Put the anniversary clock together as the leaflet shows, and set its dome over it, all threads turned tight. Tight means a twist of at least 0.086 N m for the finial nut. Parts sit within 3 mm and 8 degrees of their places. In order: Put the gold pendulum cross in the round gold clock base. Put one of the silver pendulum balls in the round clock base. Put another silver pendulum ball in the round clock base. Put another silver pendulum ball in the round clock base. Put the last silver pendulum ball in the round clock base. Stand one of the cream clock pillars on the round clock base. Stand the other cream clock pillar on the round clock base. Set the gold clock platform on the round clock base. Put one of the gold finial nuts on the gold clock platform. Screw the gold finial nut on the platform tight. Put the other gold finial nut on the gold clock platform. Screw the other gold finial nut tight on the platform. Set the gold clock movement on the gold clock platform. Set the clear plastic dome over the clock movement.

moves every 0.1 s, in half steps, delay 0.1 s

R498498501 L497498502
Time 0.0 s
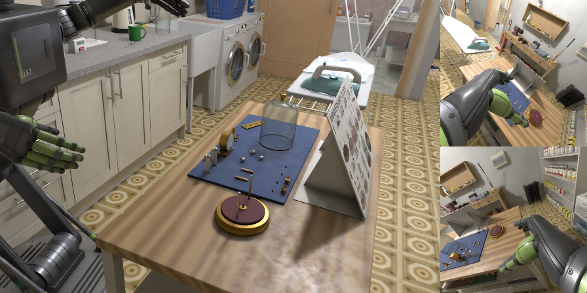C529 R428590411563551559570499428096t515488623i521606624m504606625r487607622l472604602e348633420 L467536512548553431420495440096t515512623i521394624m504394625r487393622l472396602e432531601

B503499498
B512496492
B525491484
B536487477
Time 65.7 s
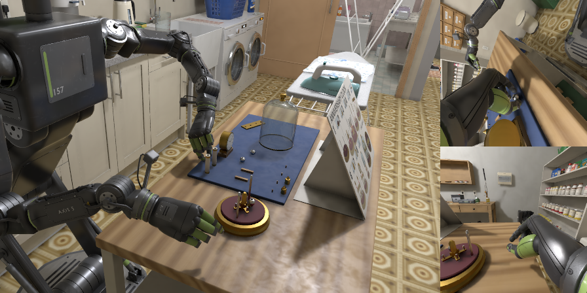C529 R507632398573565523560455434000t515537624i516557626m506544575r490540566l479539559e385639408 L498644498534592480548501588008t515469624i516436626m507457574r490459566l479461560e466579593

Lt500496500i500506500
Lt500499500
Lt500496499i501507498l500500499
Lt501493497i502509496m500500497r500500497l501500497
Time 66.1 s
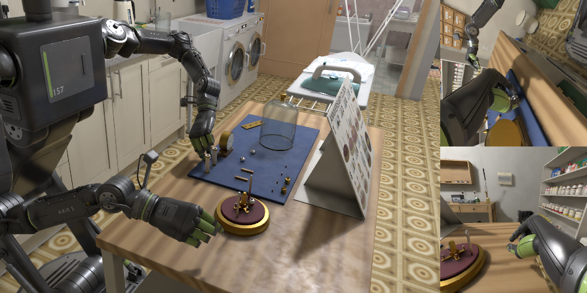C529 R507632398573565523560455434000t515537624i516557626m506544575r490540566l479539559e385639408 L498644498534592480548501588003t515466625i515440627m507457574r490459566l479461560e466579593

Lt500495498i501506498
L497498499t501493498i501505499m500500497r500500497
Lt500497500i500502500m500500498r500500498l501500498
Lt500500501i500501500l500500499
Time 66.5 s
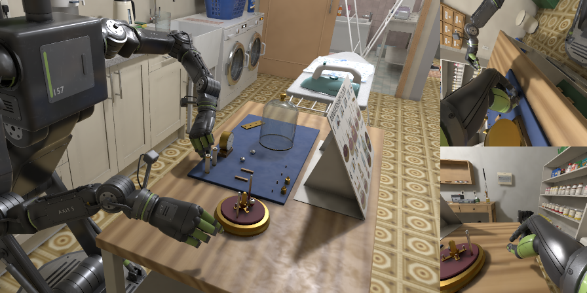C529 R507632398573565523560455434000t515537624i516557626m506544575r490540566l479539559e385639408 L498644498534592480548501588000t516461623i517447624m507457571r490460563l479461557e466579593

Lt499506501i499494500m500500501r500500501l500500501
Lt499511501i498488501m500500502r500500502
Lt500511501i499487501r500500504
Li499491501m500500502r500500502l500500502
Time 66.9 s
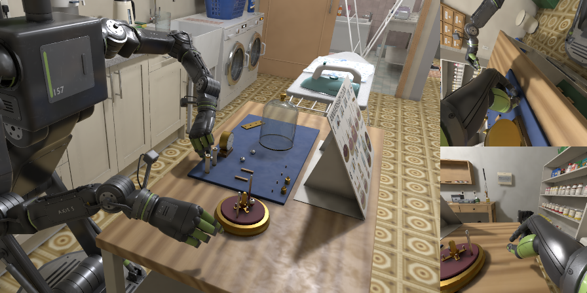C529 R507632398573565523560455434000t515537624i516557626m506544575r490540566l479539559e385639408 L498644498534592480548501588001t515465624i516443625m507457571r490460563l479461557e466579593

Lm499500502r500500502
hold
Ll500500501
Lt500501500m500500501
hold
Lt500501500
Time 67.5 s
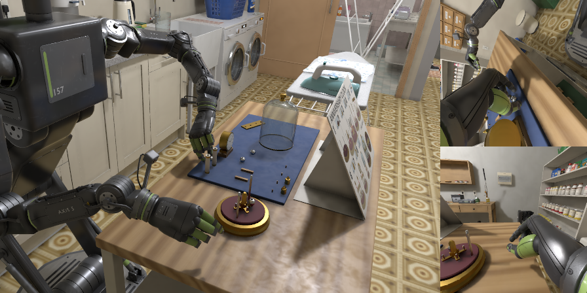C529 R507632398573565523560455434000t515537624i516557626m506544575r490540566l479539559e385639408 L498644498534592480548501588012t515473624i515434626m506457574r490460566l479461559e466579593

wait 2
L497480499502498499500
L497464499502494499500
L496464498500482500500
L496468498500472500500
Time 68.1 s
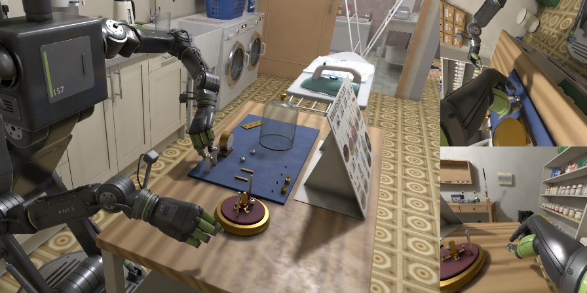C529 R507632398573565523560455434000t515537624i516557626m506544575r490540566l479539559e385639408 L498640498535592482545500589013t515473624i515434626m506457574r490460566l479461559e466578594

L497472499500466500500
L497476499500462500500
L496492500500462500500
L496508500500468500500
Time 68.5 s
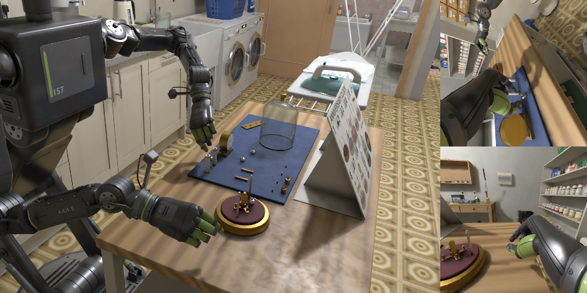C529 R507632398573565523560455434000t515537624i516557626m506544575r490540566l479539559e385639408 L498635499539592492520500598013t515473624i515434626m506457574r490460566l479461559e464575595

L497518499500476500500
L497520499500484500500
L497514499
hold
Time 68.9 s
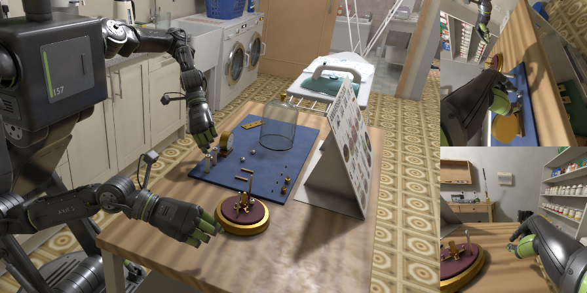C529 R507632398573565523560455434000t515537624i516557626m506544575r490540566l479539559e385639408 L498639499539592498504500600013t515473624i515434626m506457574r490460566l479461559e464577595

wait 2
L499498498
L501500495
L502504492
L502504492
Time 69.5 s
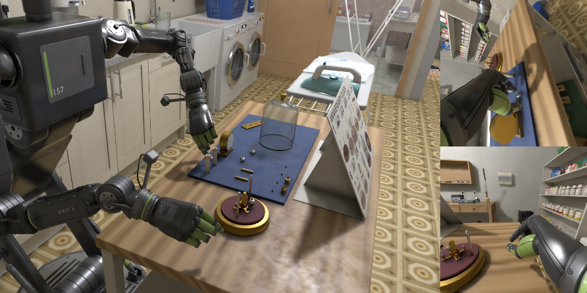C529 R507632398573565523560455434000t515537624i516557626m506544575r490540566l479539559e385639408 L498640499539592498504500600013t515473624i515434626m506457574r490460566l479461559e464578595

L500504493
L500504493
L501506495
L500508496
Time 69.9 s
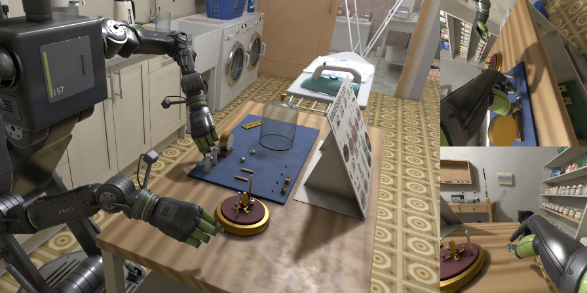C529 R507632398573565523560455434000t515537624i516557626m506544575r490540566l479539559e385639408 L499641497539592498504500600013t515473624i515434626m506457574r490460566l479461559e465580593

L497498499
hold
L499494498
hold
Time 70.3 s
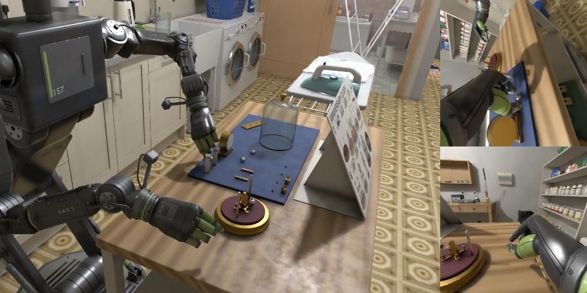C529 R507632398573565523560455434000t515537624i516557626m506544575r490540566l479539559e385639408 L499641497539592498504500600013t515473624i515434626m506457574r490460566l479461559e466580593

hold
hold
hold
hold
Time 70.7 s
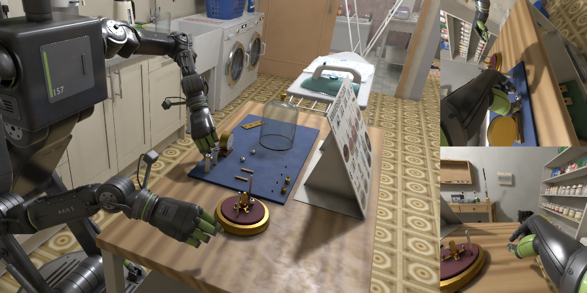C529 R507632398573565523560455434000t515537624i516557626m506544575r490540566l479539559e385639408 L499641497539592498504500600013t515473624i515434626m506457574r490460566l479461559e466580593

hold
hold
hold
Lt500495500i500506500
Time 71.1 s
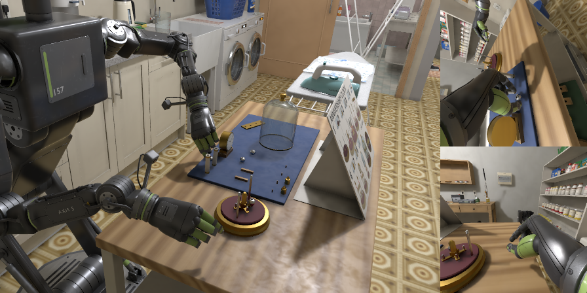C529 R507632398573565523560455434000t515537624i516557626m506544575r490540566l479539559e385639408 L499641497539592498504500600013t515473624i515434626m506457574r490460566l479461559e466580593

hold
Lt500495500i500506500
Lt500495500i501506500
Lt500496500i501506500
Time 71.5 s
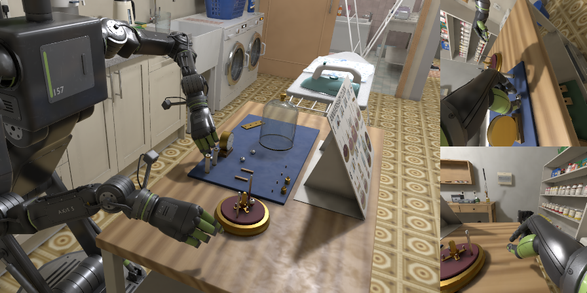C529 R507632398573565523560455434000t515537624i516557626m506544575r490540566l479539559e385639408 L499641497539592498504500600006t515468624i515439626m506457574r490460566l479461559e466580593

Lt500496500i501506500
Lt500495500i501506500
Lt500495500i501505499
Lt499495500i500504499
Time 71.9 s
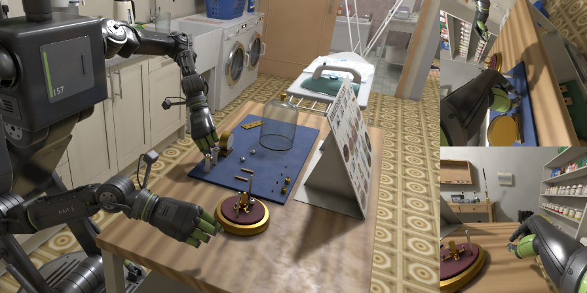C529 R507632398573565523560455434000t515537624i516557626m506544575r490540566l479539559e385639408 L499641497539592498504500600000t515464625i516445626m506457574r490460566l479461559e466580593

Lt500495500
Lt500497499i500504499
Lt501493497i502509497m500500498r500500498l500499498
Lt501493497m500500497r500500497l501500497
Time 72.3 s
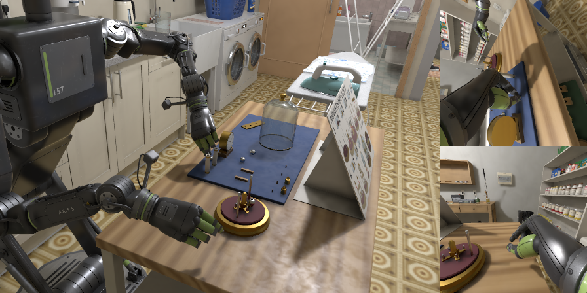C529 R507632398573565523560455434000t515537624i516557626m506544575r490540566l479539559e385639408 L499641497539592498504500600000t515459625i517448626m506457574r490460566l479461559e466580593

Lt501493498i501507498m500500497
Lt501495498i500505498l501500499
Lt501502499i499497500m500500501r500500501l500500501
Lt500510500i498487501m500500502r500500502l500500502
